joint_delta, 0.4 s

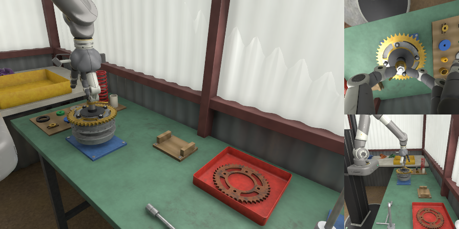R joints -51 12 -28 126 -6 51 -79, 433 171 931, 0 0 -100, 13 99 0, 21, tips 0 -24 158, 30 125 157, 0 21 160, -30 125 157. Torso joints 705. Base. Camera 140 -581 1243, 61 66 -44, 75 -66 5

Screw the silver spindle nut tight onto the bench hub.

R558491563504481495059501t500500500i500500500m500499501r500500500 B500500500
